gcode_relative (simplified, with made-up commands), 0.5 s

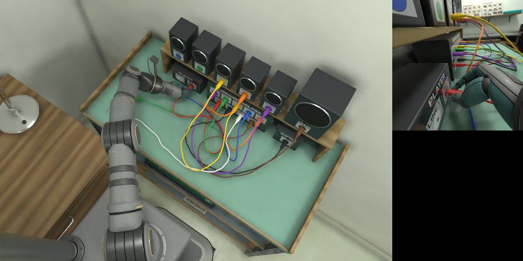R 587 204 35, 74 -21 -64, -23 -97 5, 0, tips 7 32 102, 13 50 106, 6 38 53. Base. Camera 111 -148 1062, 32 21 -92, 56 -83 0

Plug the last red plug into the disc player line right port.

G91 G1 X1.6 Y0.0 Z0.3 A0.0 B0.0 C-1.0 S0.5
